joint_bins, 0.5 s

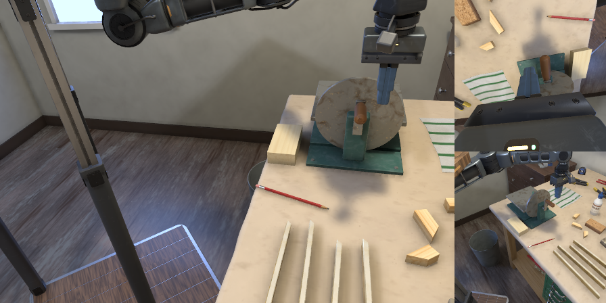R joints 32 99 85 63 84 99 40, 624 -601 222, 0 0 -100, -70 72 0, 0. Torso joints 342. Camera 107 -1017 548, 33 75 -57, 88 -46 -11

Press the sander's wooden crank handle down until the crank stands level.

116 120 131 163 130 119 104 1 128
